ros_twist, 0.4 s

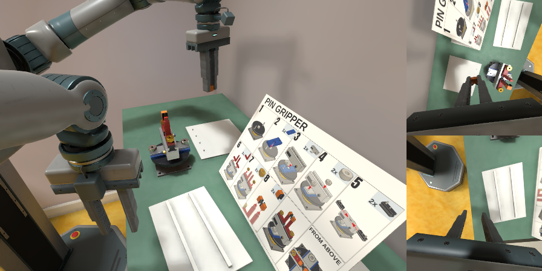R 486 -218 149, 0 0 -100, 99 10 0, 44. L 664 187 274, 1 0 -100, -73 -69 -1, 18. Base. Camera 666 -472 519, -4 84 -55, 100 2 -3

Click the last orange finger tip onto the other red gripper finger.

right_twist: {linear: {x: 0.000, y: 0.000, z: 0.000}, angular: {x: 0.00, y: 0.00, z: 0.00}}
right_gripper: {position: 0.044}
left_twist: {linear: {x: -0.197, y: -0.084, z: -0.016}, angular: {x: -0.01, y: 0.00, z: -0.65}}
left_gripper: {position: 0.000}
cmd_vel: {linear: {x: 0.000, y: 0.000}, angular: {z: 0.000}}
